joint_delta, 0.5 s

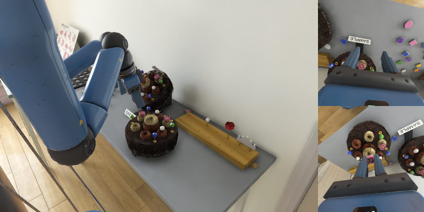R joints -41 0 120 -14 -111 50, 387 -14 210, 26 -7 -96, 25 97 0, 22. L joints 3 -2 112 0 -106 0, 428 236 147, 7 0 -100, -5 100 0, 63. Torso joints 845. Camera 59 -595 620, 49 68 -54, 80 -59 -2

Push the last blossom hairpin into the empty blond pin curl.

R472471471502550540493 L500499501500500500500
